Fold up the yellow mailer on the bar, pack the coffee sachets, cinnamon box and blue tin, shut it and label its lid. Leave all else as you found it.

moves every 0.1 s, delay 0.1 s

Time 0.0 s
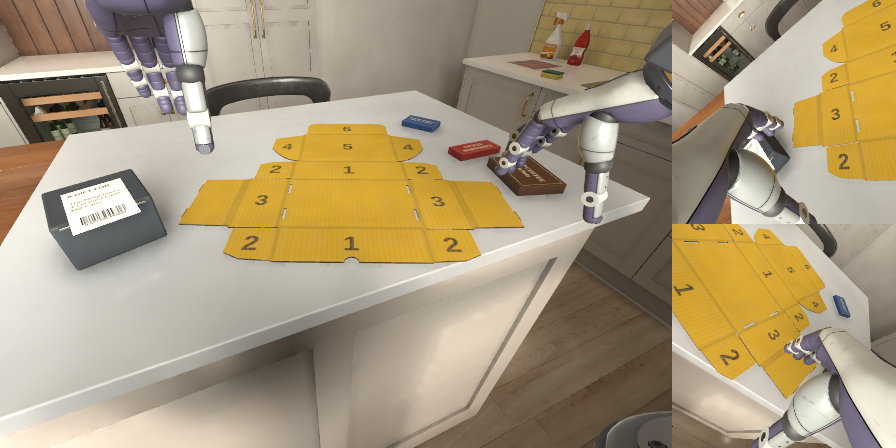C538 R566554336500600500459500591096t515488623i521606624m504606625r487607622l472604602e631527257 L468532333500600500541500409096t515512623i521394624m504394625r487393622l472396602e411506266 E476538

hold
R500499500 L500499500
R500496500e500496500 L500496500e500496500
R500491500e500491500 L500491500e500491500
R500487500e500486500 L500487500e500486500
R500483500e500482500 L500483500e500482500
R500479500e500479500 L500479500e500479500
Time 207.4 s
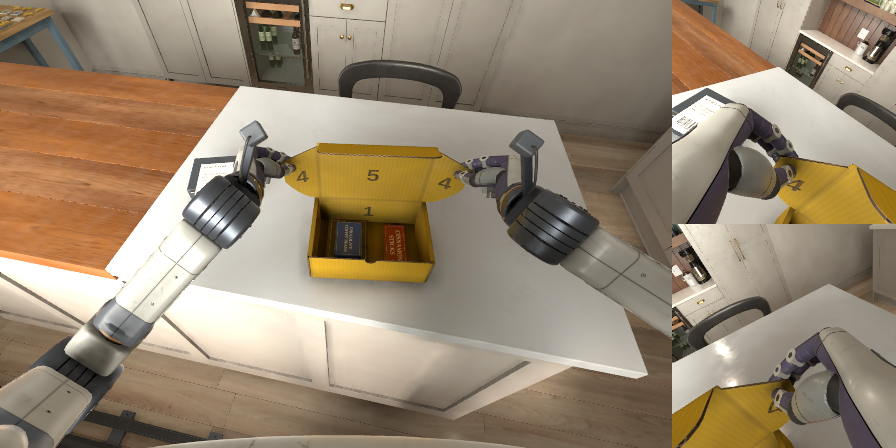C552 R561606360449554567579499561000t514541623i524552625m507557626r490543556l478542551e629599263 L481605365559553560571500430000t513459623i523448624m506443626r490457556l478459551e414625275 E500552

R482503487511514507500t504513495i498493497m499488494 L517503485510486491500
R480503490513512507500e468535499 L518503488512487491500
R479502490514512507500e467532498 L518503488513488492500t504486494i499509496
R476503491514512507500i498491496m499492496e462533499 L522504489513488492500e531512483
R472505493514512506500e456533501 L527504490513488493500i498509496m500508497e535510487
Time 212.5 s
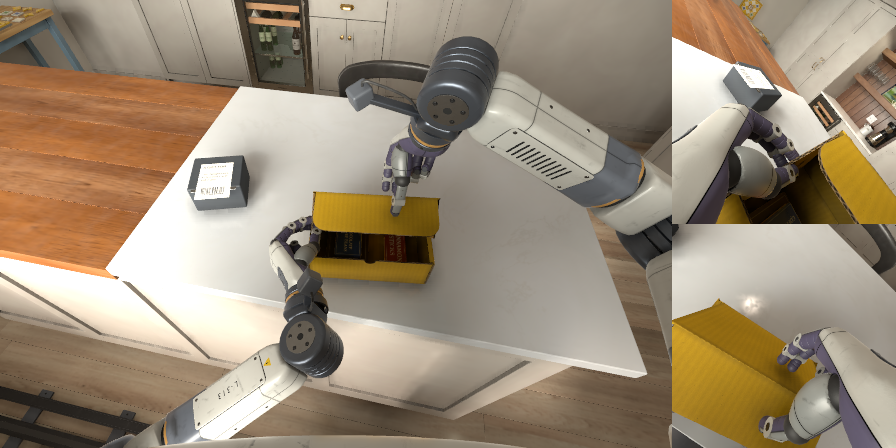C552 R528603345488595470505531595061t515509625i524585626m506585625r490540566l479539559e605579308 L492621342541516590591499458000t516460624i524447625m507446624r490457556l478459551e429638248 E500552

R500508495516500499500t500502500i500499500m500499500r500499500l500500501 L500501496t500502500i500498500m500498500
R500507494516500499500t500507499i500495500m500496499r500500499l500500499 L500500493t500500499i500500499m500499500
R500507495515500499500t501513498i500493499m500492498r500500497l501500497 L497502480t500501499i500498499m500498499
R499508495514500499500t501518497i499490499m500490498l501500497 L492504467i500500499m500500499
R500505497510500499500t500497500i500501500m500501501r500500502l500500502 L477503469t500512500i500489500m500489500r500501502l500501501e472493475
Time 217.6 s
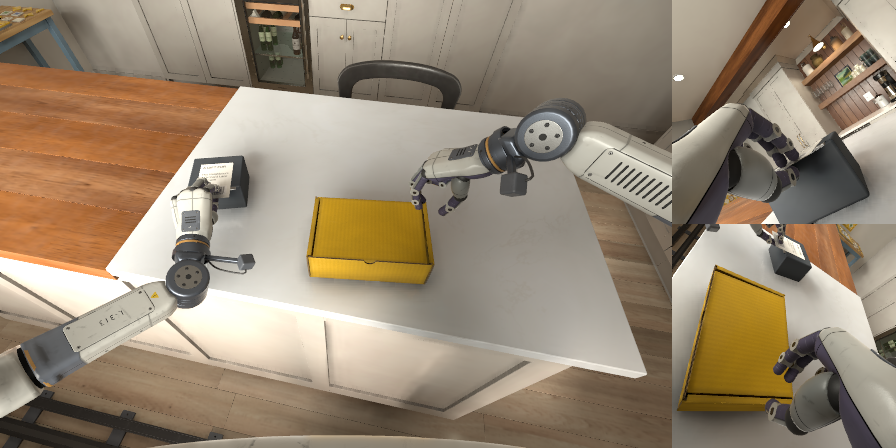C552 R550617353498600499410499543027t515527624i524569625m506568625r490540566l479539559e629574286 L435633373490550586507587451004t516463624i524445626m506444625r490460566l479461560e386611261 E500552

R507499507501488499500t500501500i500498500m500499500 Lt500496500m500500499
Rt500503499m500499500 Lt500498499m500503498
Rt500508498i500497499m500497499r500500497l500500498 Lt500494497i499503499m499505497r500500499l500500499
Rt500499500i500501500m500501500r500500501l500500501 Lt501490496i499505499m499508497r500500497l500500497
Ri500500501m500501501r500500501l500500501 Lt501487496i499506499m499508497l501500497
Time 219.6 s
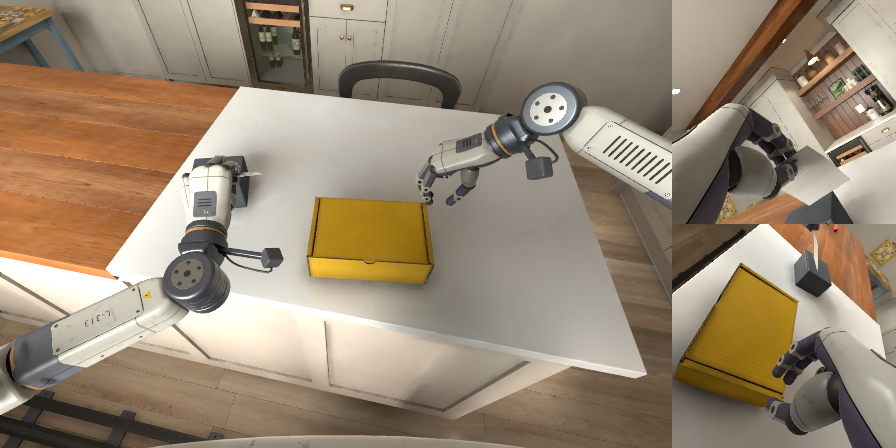C552 R553617356500600500403500524022t515528624i524566626m506566626r490540566l478539560e626574289 L458607359495550586504587450000t515458623i523446625m506448625r490458556l478458551e388612265 E500552

L553498488500504500500e538523518
L554500488500504500500e541523515
L555500488501504500500e543521513
L554502488500504500500e543518511
L554503487500504500500e544516510
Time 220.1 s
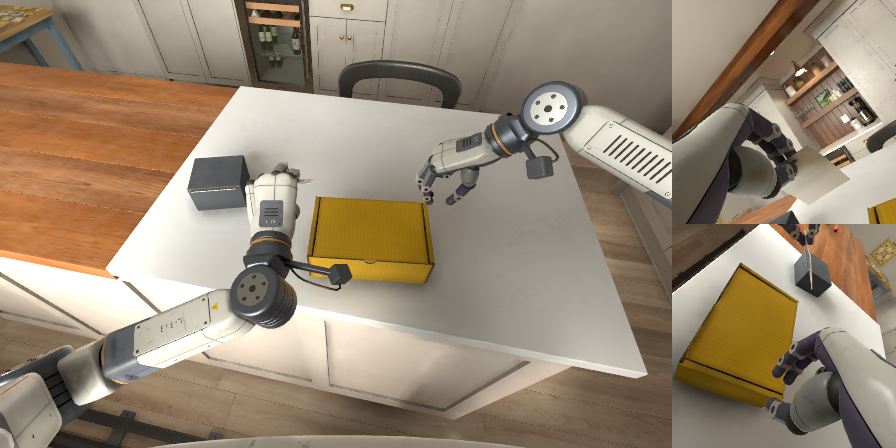C552 R553617356500600500403500524022t515528624i524566626m506566626r490540566l478539560e627573289 L486605353500550587501587450000t515458623i523446625m506448625r490458556l478458551e408623273 E500552

L553504488500504500500e544514508
L553504488500504500500e544511507
L548504489500504500500e540508505
L539503491500503500500e532505503
L526502494500502500500e521503502
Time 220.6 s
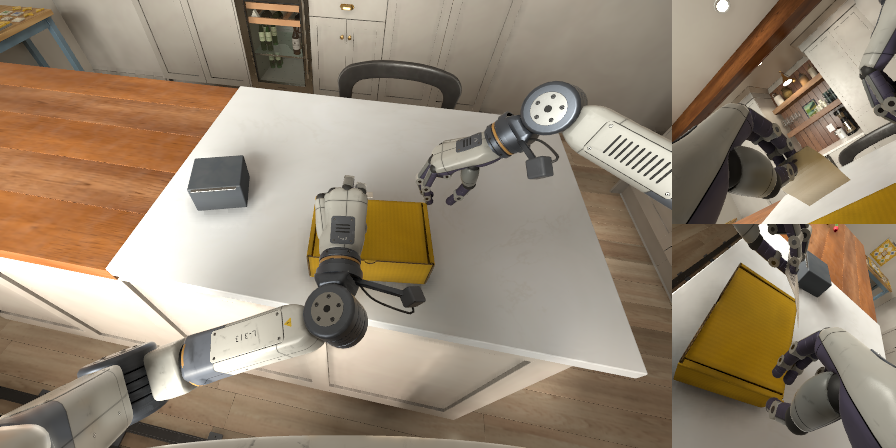C552 R553617356500600500403500524022t515528624i524566626m506566626r490540566l478539560e627574289 L513607347506550587497587450000t515458623i523446625m506448625r490458556l478458551e431630277 E500552

hold
hold
hold
hold
L502512501
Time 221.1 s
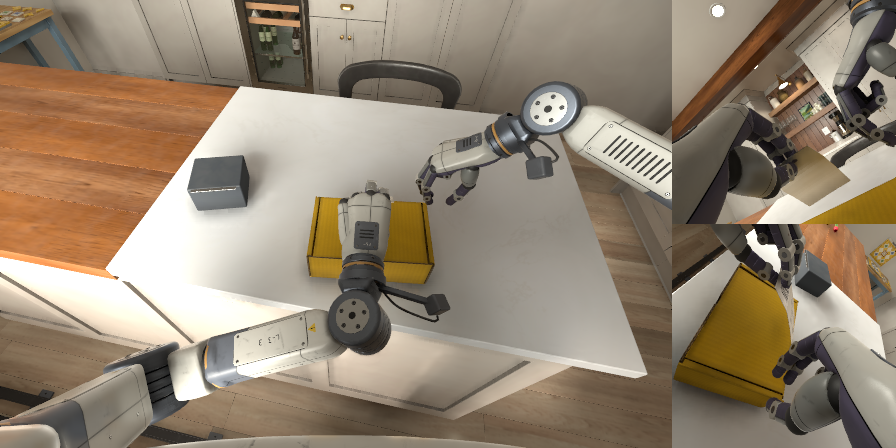C552 R553617356500600500403500524022t515528624i524566626m506566626r490540566l478539560e627574289 L519608346507550586497587450000t515458623i523446625m506448625r490458556l478458551e436631278 E500552

L503524501
L501526495498500500500
R496501500 L499520489496500500500
R479505501 L499517486492500500500
R460509501 L499518487489500501500t499493498i499506498r500499500e500504492
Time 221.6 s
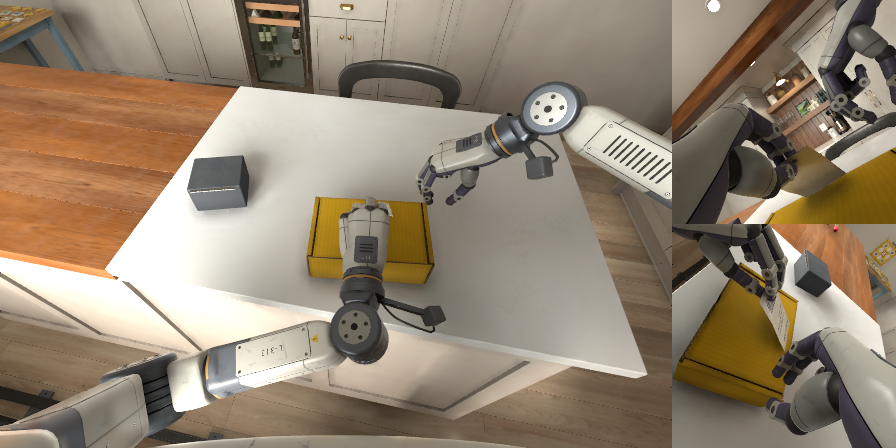C552 R553617356500600500403499525022t515528624i524566626m506566626r490540566l478539560e626574289 L520616344507552585496586448000t515458623i523446625m506448625r490458556l478458551e435632274 E500552

R449512502 L499518491486500501500
R448512503 L499516495485500501500
R454514503 L499509498489500501500t499491497
R464516501 L500503499
R475517500
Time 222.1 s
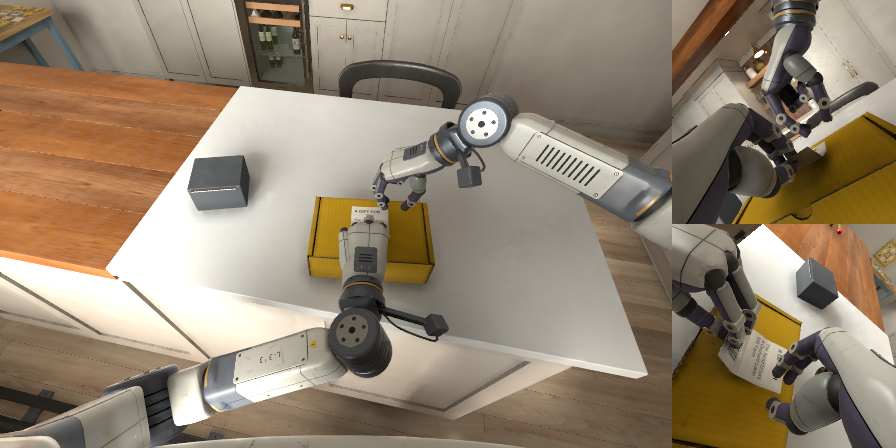C552 R530622357500600500403500524022t515528624i524566626m506566626r490540566l478539560e615578299 L520625339507569572495573432000t515459624i523447625m506448625r490457556l478458551e437634270 E500552

R483517500
R489515501
R493512501
hold
R499506500 Lt500493497i499504498m500504498
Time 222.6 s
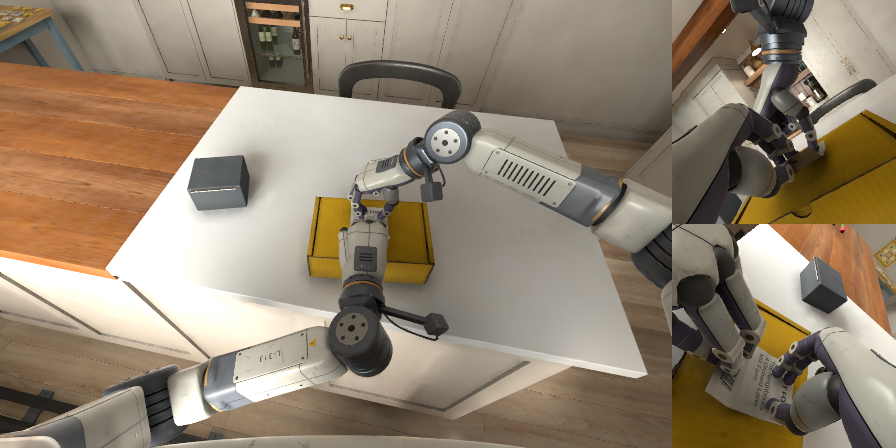C552 R521629357499600500403499524022t516527624i523565625m506565625r490540566l478539560e609583303 L520625339506569572495572431000t515459624i523447625m506448625r490457556l478458551e437634271 E500552

Rt500501501i500502500 Lt500497499i500501499m500502499
Rm501502501 L500499501t500501500i500499500m500499500
Lt500503500i500497500m500497500
R501506500t500502500
Rm500502500
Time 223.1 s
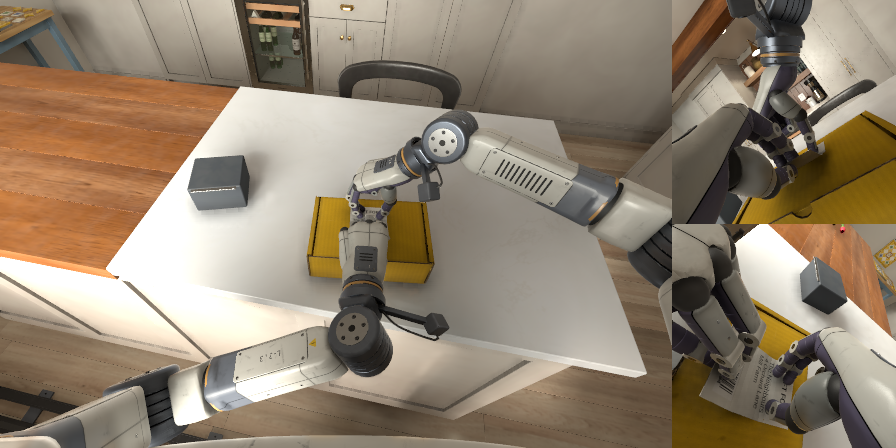C552 R521629358500600500403500525024t515526625i523566625m507565625r490540566l478539560e609583304 L520625339506569572495572431000t515460624i523446624m506446625r490457556l478458551e437634271 E500552

Rt500503499 Lt500504500i500496501m500494500r500500501l500500501
L499500499t500505500i500496501m500495500r500500503l500502504
L499499497t500508500i500494501m500493500r500501503l500501503
L499499491t500508500m500496500r500502506l501502505
Rt499503500 L499498486t500509500i500495500m500495500r500502505l501500503
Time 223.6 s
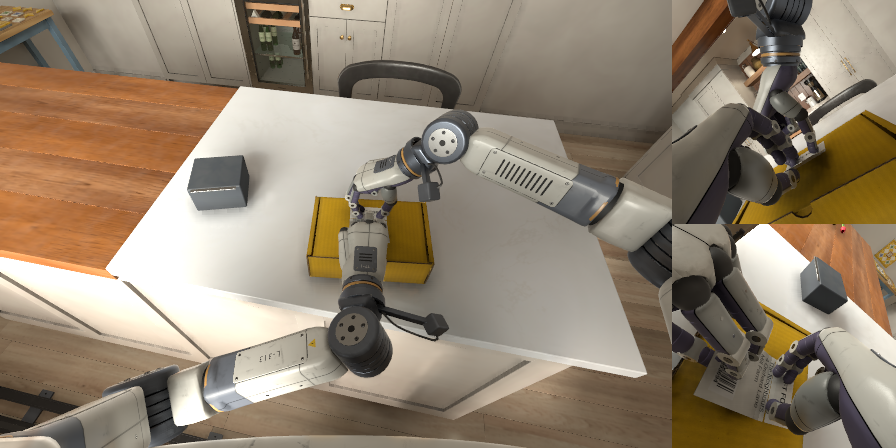C552 R521629357500600500403500524024t515527624i523566625m507566625r490540566l478539560e608583304 L519625339506569572495572431012t515467624i523440625m506439625r490458559l478460554e436634270 E500552

L499498480t500508500i500496500m500497500r500500504l500500503
Rt498503499i500499499m500499500 L499498478t500508500i500496500m500497500r500500502l500500502e497502491
Rt498505498i500496499m499496499r500500498l501500498 L498498477r500500502e497502491
Rt498504499r500500497 L498498479
Rt499505499r500500497l501500497 L499500487t500497500r500500502l501500501
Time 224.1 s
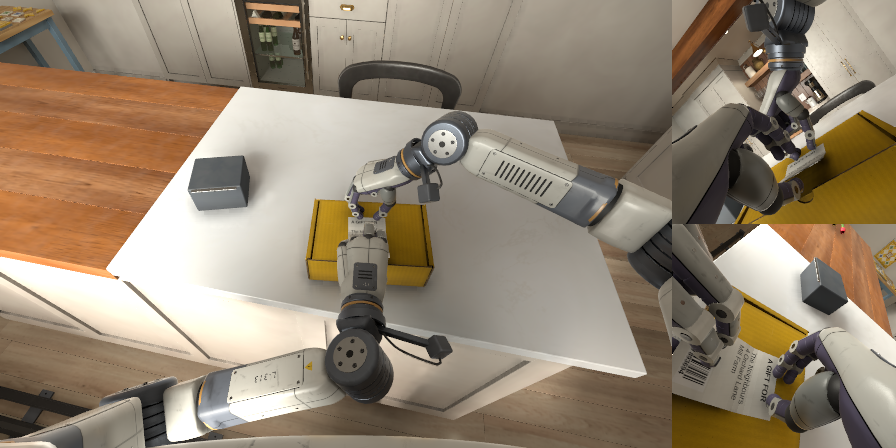C552 R521630357499600500403499524018t517532623i523564624m506566625r490540566l479539559e609583304 L519624330506569572495572431029t515478624i523434625m506434625r490459564l478460558e436635267 E500552

Rt499501500r500500497 Lt500495500
Ri500499500r500500497l500500498
Rt499498501i500500501m501501501r500500497l500500498
Rt499497501m501502501r500501498l500501498
Rt499496501i500501500l500501499 Ll500501500
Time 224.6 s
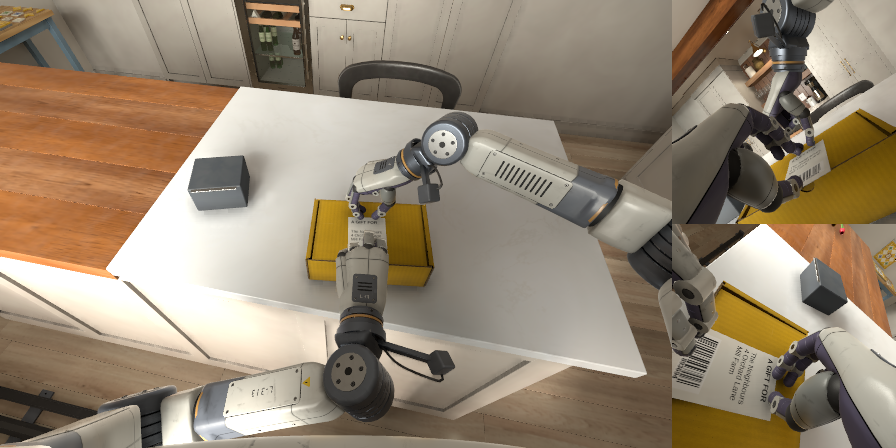C552 R521630357499600500403499524013t516535623i524563625m506563624r490540561l479539555e609583304 L519624327506569572495572431025t515474624i523434625m506433625r490459566l479460559e436636265 E500552

Rt499496501i500502500m500502500r500501501l500500501
Rt499495501r500500502 L501500502
Rr500500502l500500502
Rr500500502
Ri500502501l501500502
Rr500500502
hold
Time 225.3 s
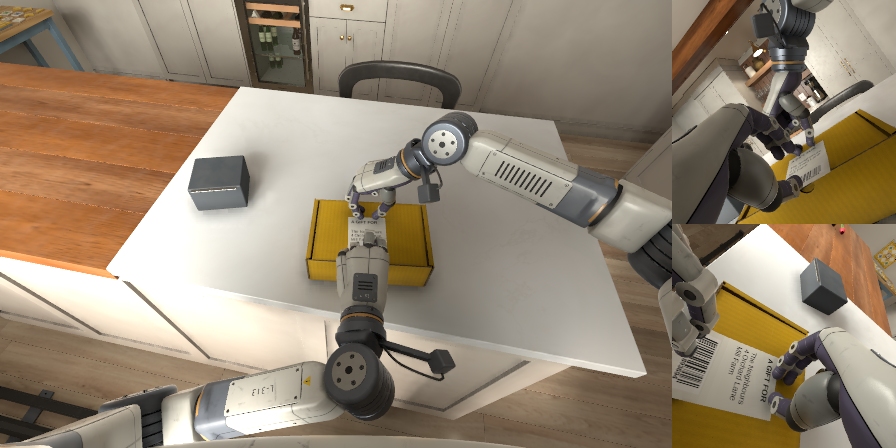C552 R521630357499600500403499524015t516534623i523563625m506565624r490541563l479540557e609583304 L519624327506569572495572431025t515474624i523434625m506433625r490459566l479461559e436636265 E500552

R502502498 L488500503t500501500i500498500m500498500
R500496492 L467499504
R499494483 L450498506t500503500i500497500m500497500e447489496
R497494475e511494494 L443497508500501500500e439482497
R497501476t500498501i500501500m500501501r500500502l500500502 L443495512502502500500t500504500i500497500m500497500e437475497
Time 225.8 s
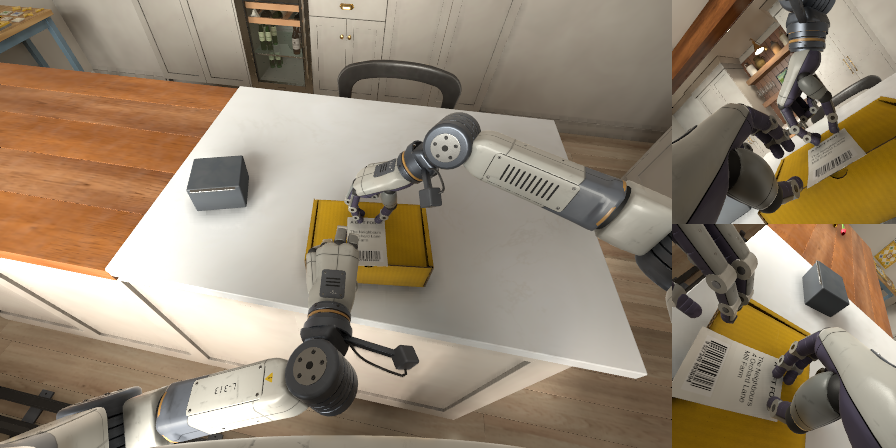C552 R520628352499600500403499525020t515530624i523565625m506565625r490541564l479540558e610582302 L505623328507569572495572431030t515475624i523431625m506431625r490459566l479461559e424634263 E500552

R499508486 L445494516503502499500e438469496
R500510495t500499500l500499501 L448494521503503499500t500504500i500496500m500496500
L450493524503504500500
R501502499 L454493523503504500500t500503500i500497500m500497500
R501496495 L462494519503503500500
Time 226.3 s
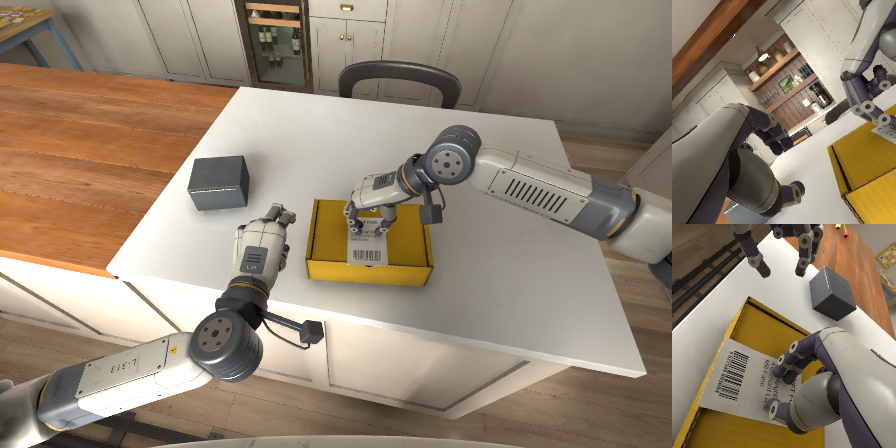C552 R520630348499600501403499524023t515528624i523566625m506566625r490541566l479539559e613582301 L478620338511566575492575435039t515480624i523426625m507426625r490459566l479461559e393618261 E500552

R500493487 L475496513e477476497
R499494479500499500500
R499501478
R500509486 L501500499500500500500
R500510495
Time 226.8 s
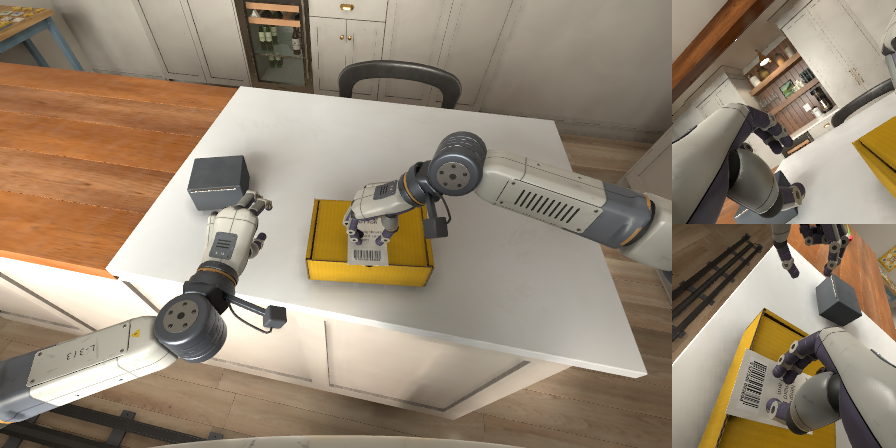C552 R519629340500600501403500524023t515528624i523566625m506566626r490541566l479539559e615582298 L470618342513564576490577437042t515482624i524425625m507425625r490459566l479461559e383607259 E500552

hold
R506496500500501501500t500499500i500501500m500501500
R519482498501502503500m500502500 L500501501
R535473496502504505500t501496500i500503500m500504500
R549477492502505507500t500497500m500503500
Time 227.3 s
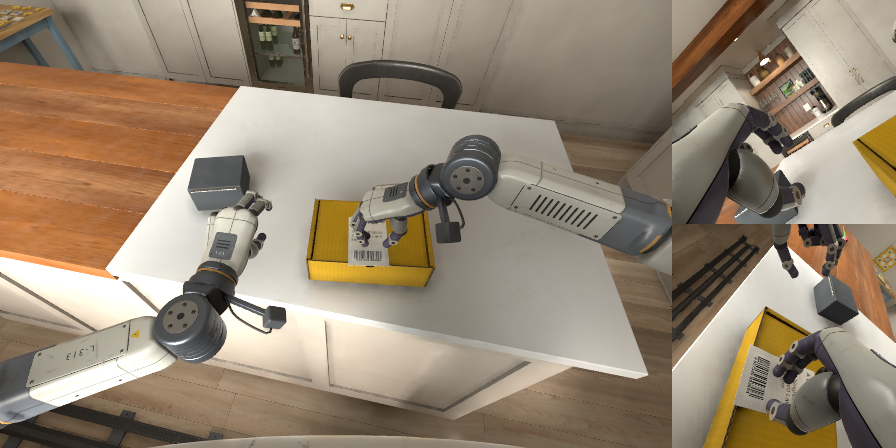C552 R524626338497600501403497526025t515527624i523567625m506567625r490541566l479539559e619581295 L470618342513564576490577437042t515482624i524425625m507425625r490459566l479461559e383607258 E500552

R556486490502505508500t500496500i500504500m500504500
R558489491503506508500
R558490492503506508500t500496500i500504500m500504500
R557490493502506509500i500503500
R551491493502505508500t500496500i500504500m500503500
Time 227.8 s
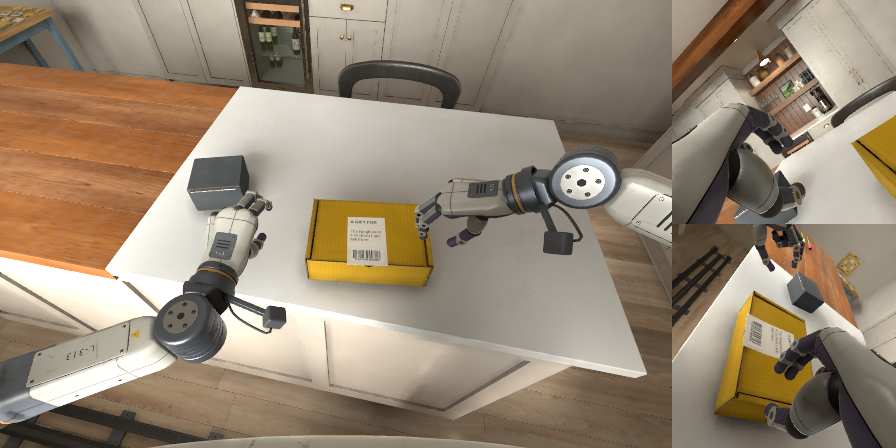C552 R552618335484598507408482535036t515522624i523572625m506573625r490541566l479539559e637572270 L469618342513564576490577437042t515482624i524425625m507425625r490459566l479461559e383607259 E500552

R543492494502505506500i500502500
R528495496501503504500
R513498499
hold
R499501501
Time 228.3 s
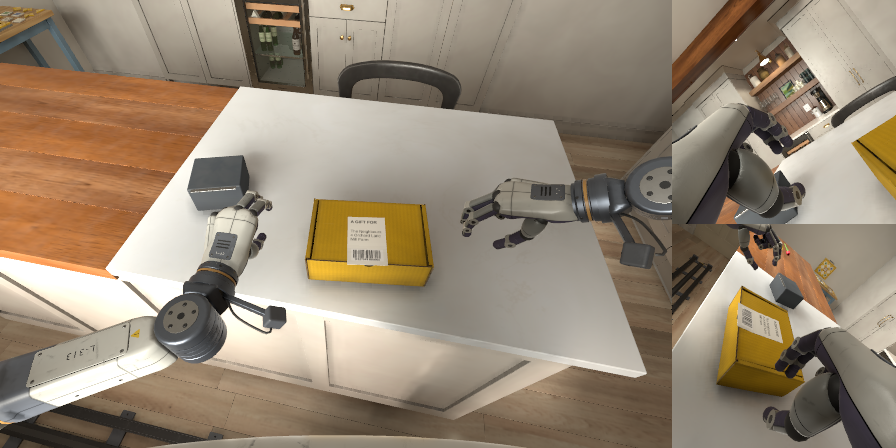C552 R567615333476597511412474539041t515518624i523575625m506575625r490541566l479539559e643564253 L469618342513564576490577437042t515482624i524425625m507425625r490459566l479461559e383607259 E500552

hold
hold
hold
L500499499
hold
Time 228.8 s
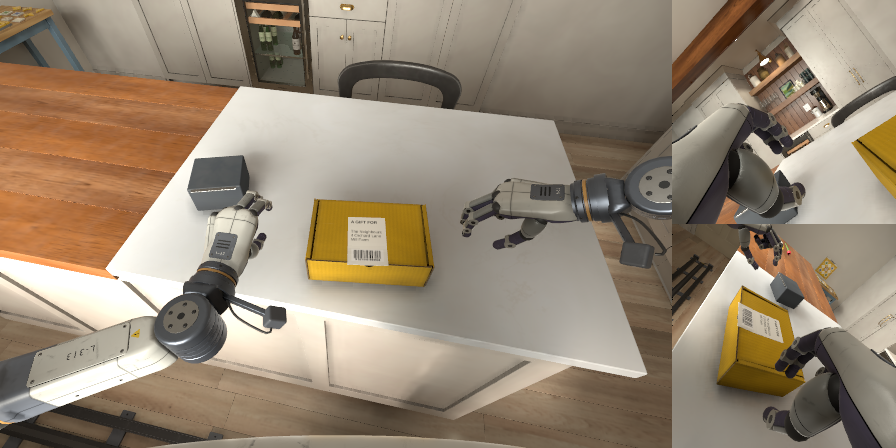C552 R567615333476597510412474539041t515518624i523575625m506575625r490541566l479539559e643564253 L470618342513564576490577437042t515482624i524425625m507425625r490459566l479461559e383607259 E500552

hold
hold
L500500499
hold
R498501501t500501500m500499500 L502501497t500499500
R486503506499497496500t501506499i500497499m500497499r500500499 L513504484501498500500t500494500i500503500m500502500r500500499
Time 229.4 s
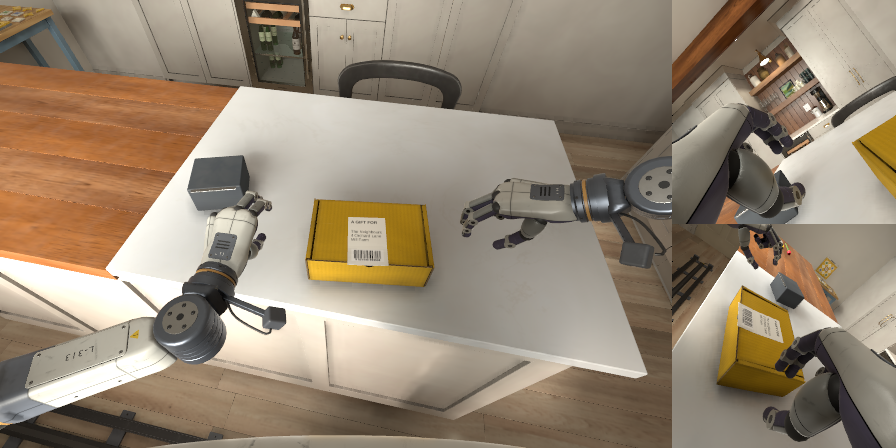C552 R567615333476597510412474539041t515518624i523575625m506575625r490541566l479539559e643564253 L469618342513564576490577437042t515482624i524425625m507425625r490459566l479461559e383607259 E500552

R474506512498495493500t500505500i500495500m500495500r500499500e491517533 L525507469502496500500t500497500m500503500
R467508516497494491500t500503500i500498500m500498500e486518544 L532509464502495500500t500496500
R466508517497494490500t500502500i500497500m500497500 L534509470502496500500t500499500i500502500m500503500
R466508516497493490500t500503500i500496500m500496500 L539510481501497500500t500497500i500502500m500501500
R466508515497494490500t500502500i500498500m500498500r500501499 L544512490501497500500t500499500i500502500m500502500r500500501e548532503
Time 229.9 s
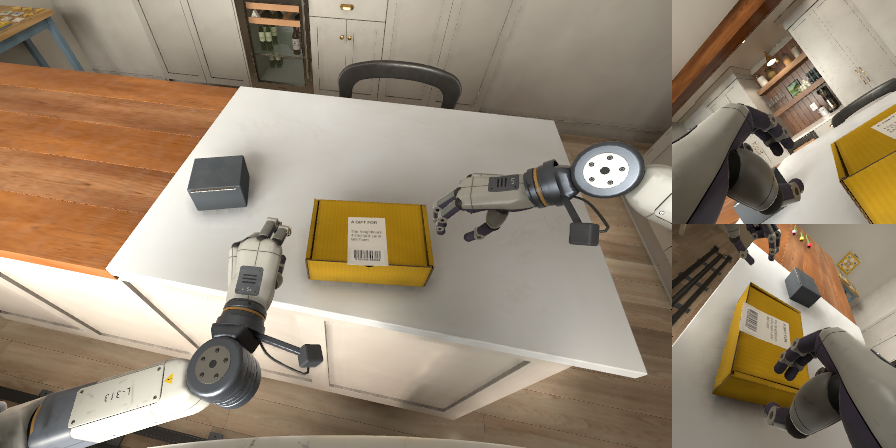C552 R555618338487599505407486533032t515523624i523571625m506571625r490540566l479539559e638571269 L481621329509562578494578438034t515477624i523428625m506428625r490459566l479461559e395621255 E500552

R470511513497495492500t500502500i500497500m500496500r500501500 L549512496t500497500i500502500r500501500e551528508
R474516511498496493500t500501500i500499500m500499500 L552511499t500499500i500502500m500503500e552524508
R483519506499497496500t500505499i500497499m500497499r500500499l500501499 L552511500t500497500i500502500m500502500r500500499e551520506
R489518503t500500501i501500500m500499500r499500500l500501500 L551511498t500501500i501500500m499500500r500499500e549515505
R495515500t500504500i500498500m500497500r500500499l500500499 L542509498t500496500i500502500m500502500e539510504
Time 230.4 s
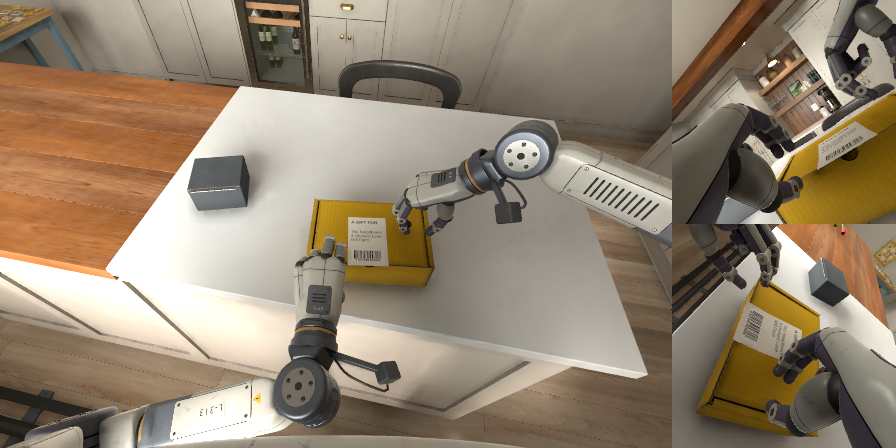C552 R542625343500600500403500525025t515527624i523567625m506567625r490541566l479539559e627577287 L505627326506561579496579439028t515474624i523432625m506431625r490460566l479461559e421634257 E500552

R496512499t500499500i500501500m500500501r500500501l500500501 L530507499t500501500i500501500m500501500r500500501e528506503
R498508499t500506498i499497499m500497499r500500499l500500499 L515505500
Rt500499500i500500501m500501500r500500501l500500501 L505503500t500502500
Ri500500501
Ri500502501 L500501500
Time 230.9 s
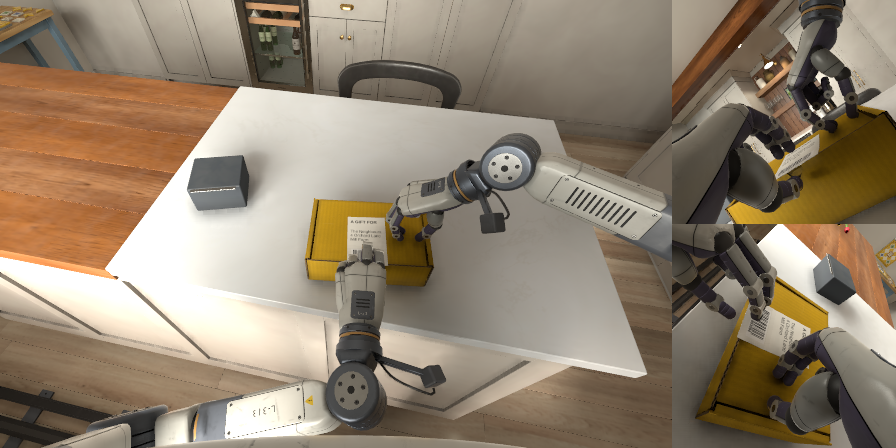C552 R540630344500600500403500524018t515531623i523565625m506564624r490540565l478539559e625579288 L518630326506561579496579439027t515474624i524433625m506432625r490460566l479461559e433637258 E500552

Rt500503500i500501500m500499500r500500499l501500499
Rt501507498i500499499m500497499r500500497l501500497
Rt500505499m500498499
Rt500502500i500499500r500500497l500500497
Rt499494502i501502501m500503501r500500502l500500502
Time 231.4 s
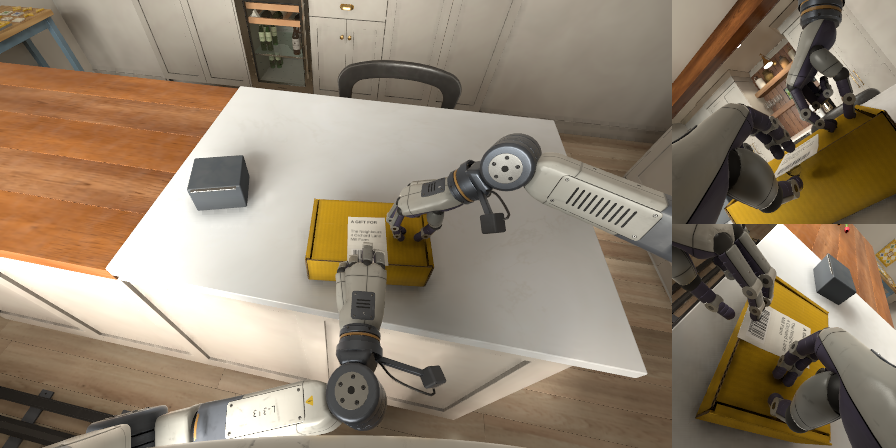C552 R540630344500600500403500524014t516534623i523564624m506563624r490540564l479539557e626579288 L518630326507561579496579439027t515475624i524433625m506432625r490460566l479461559e433637258 E500552

Rt499493502r500500502l500500502 L499500501
Rt499492501i501504501
Rt500493501i500503501r500500502l500500501
Rt500494501l500500501
hold
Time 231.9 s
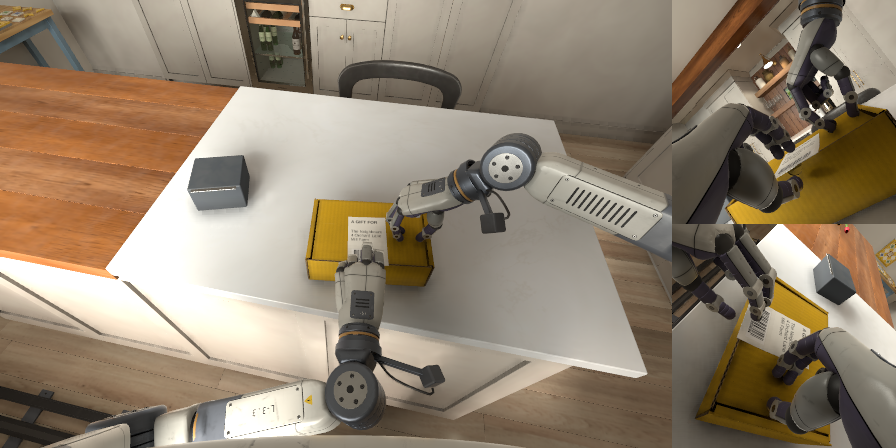C552 R540630344500600500403500525022t515529624i524566625m506565625r490540565l479539559e626579288 L518630326507561579496579439027t515475624i524433625m506432625r490460566l479461559e433637258 E500552

Rt500496501
R501502501 L501500504
R501504502 L503501510
L504501513
R501505502t499498500 L503500510
L502498507
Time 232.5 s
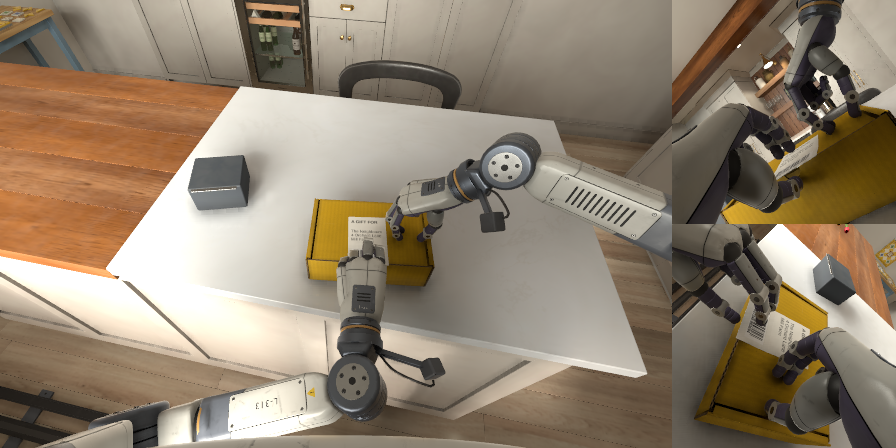C552 R540630344500600500403500525024t516527625i524566626m506565625r490540566l479539559e626579288 L519631330507561579496579439027t515475624i524433625m506432625r490460566l479461559e434637260 E500552

L500497505t500499500
Ri500501500 L500495504
Rt499499501 L500494504t500496500
Rt499500501 L500494505
L500494506t501495500
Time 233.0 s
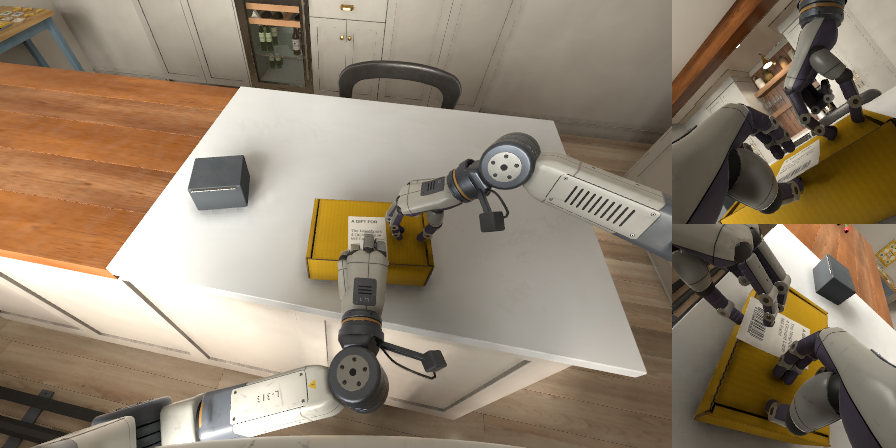C552 R540630345500600500403500525024t516526624i524566626m506565625r490540566l479539559e625579289 L519628331507561579496579439030t514477625i524433625m506432625r490460566l479461559e435637261 E500552

Ri500499500 L501494508t501493499
Rt498499500 L501494508t501491499
L501496507t502491499
Rt499499500 Lt500499500
Lt500502500
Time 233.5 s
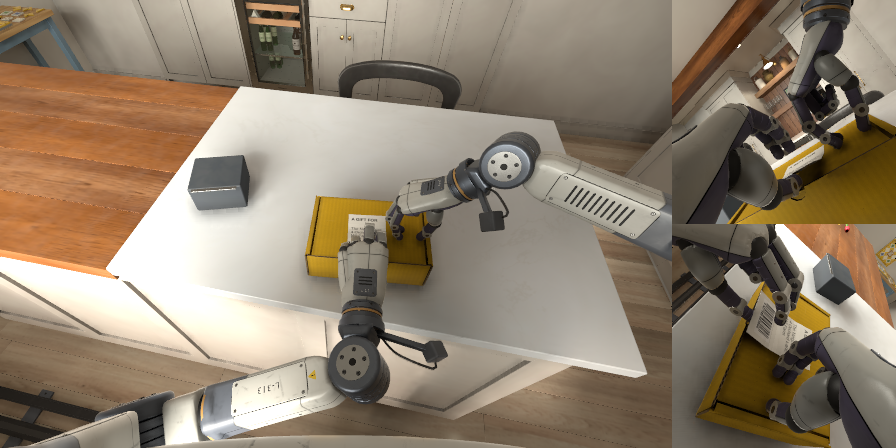C552 R540630345500600500403500525023t515528625i524566626m506565625r490540566l479539559e625579288 L519626333507561579496579439024t515472624i524433625m506432625r490460566l479461559e436637263 E500552

Lt500503500
Lt500502500
Rt500499500
hold
hold
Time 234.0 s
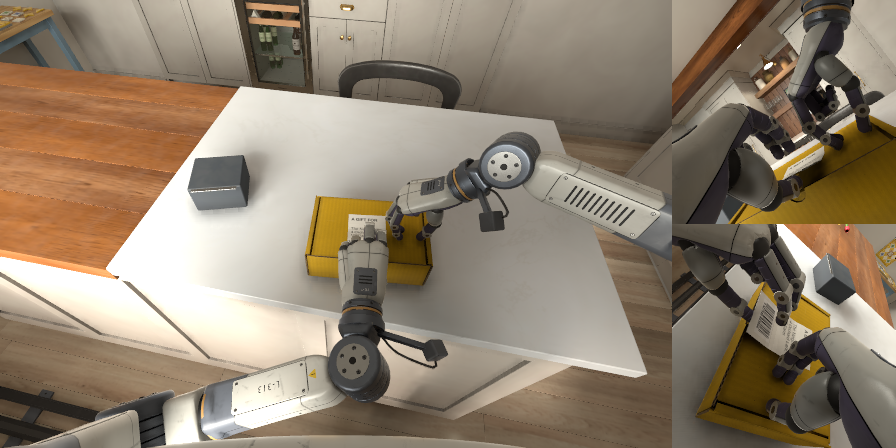C552 R540630345500600500403500525023t515528624i524566626m506565625r490540566l479539559e625579289 L519626334507561579496579439027t515474624i524433625m506432625r490460566l479461559e436637263 E500552

L501501502
hold
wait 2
L500500503500501500500t500498500
Ri500499499 L500501506500503500500t500499500
L500501507t500495499i500502499m500502499r500500499
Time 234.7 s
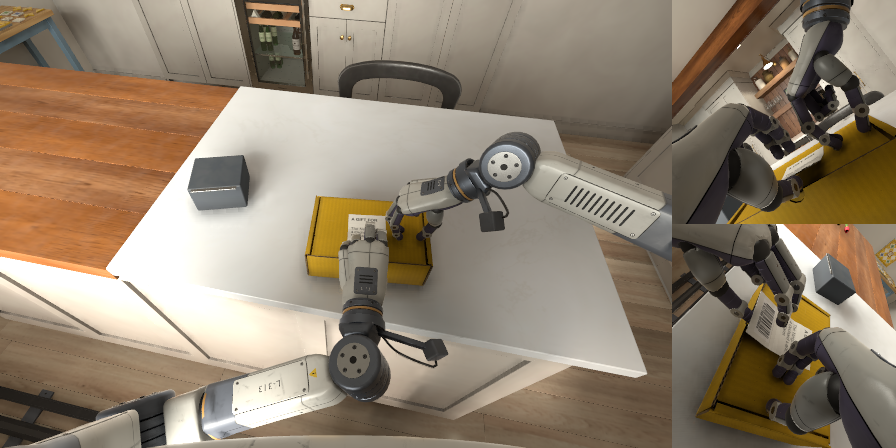C552 R540630345500600500403500525023t515528624i524566626m506565625r490540566l479539559e625579288 L520626334507561579495579439026t515474624i524433625m506432625r490460566l479461559e436637263 E500552

L501502506t500495500i500505500m500504500r500500499e498497506
Ri500501500 L501502504i500504500m500504500r499500500
Rt500499500i500501501 L500503502t500497501i500503501m500504501r500500501
L500503500t500496500i500504500m500504500
L500503499t500495500i500505500m500505500
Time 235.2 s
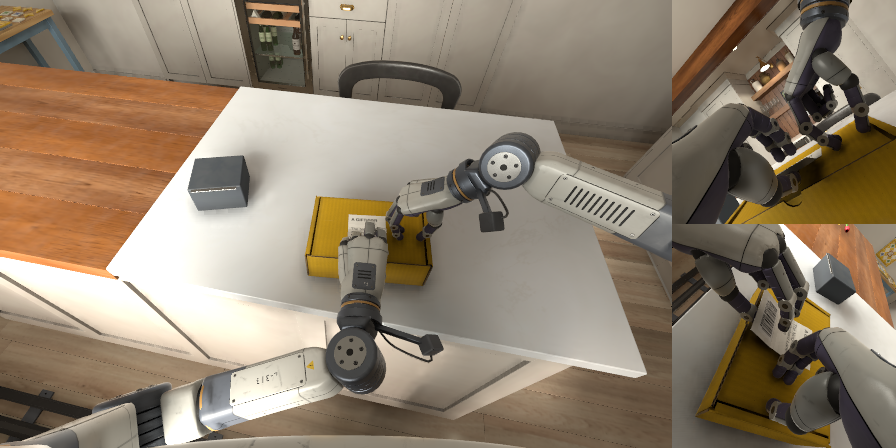C552 R540630345500600500403500525023t515528624i524566625m506565625r490540566l479539559e625579288 L520627336509561579494579439016t515468625i524437625m506437625r490460566l479461559e434636265 E500552

L500503499t500495500i500506500m500505500
L500503499m500505500
Lt500496498i500503499m500502499r500500499
Rt501500501 Lt500499500i500501500m500501500
Lt499496500i500505500m500505500
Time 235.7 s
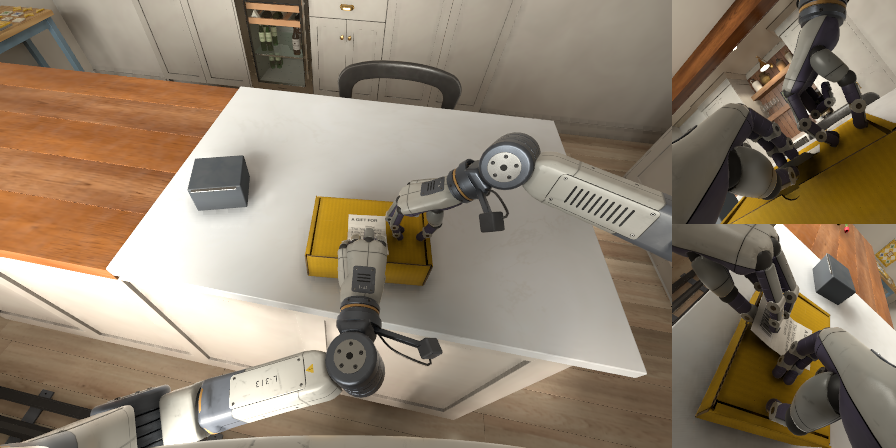C552 R540630345500600500403500525023t515527624i524565625m506565625r490540566l479539559e625580288 L520628335509561579494579439003t516462624i524444625m506444625r490460566l479461559e434636264 E500552

Ri500501500 L500501500t499498500m500504500
Lt500496500m500505500
Lt500495499i499502499m500502499
Lt501491497i499504498m500503498r500500498l501499498
Lt501487494i498505497m499505496r500500497
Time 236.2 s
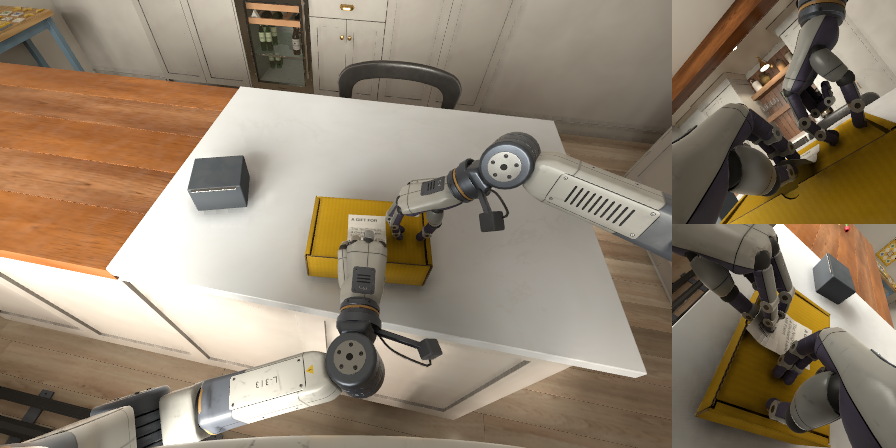C552 R540630345500600500403500525022t515528625i524566625m506565625r490540566l479539559e625579288 L520628335509561579494579439000t515460625i524448626m506447626r490460566l479461559e434636264 E500552

Rt500499500 Lt501489495r500500497l501499497
Lt501488496i498507498m499508497r500500497
Rt500498500 Lt501489496m500507497r500500497l500500498
Ri500499500 Lr500500497l500500498
Lr500500497l500500498
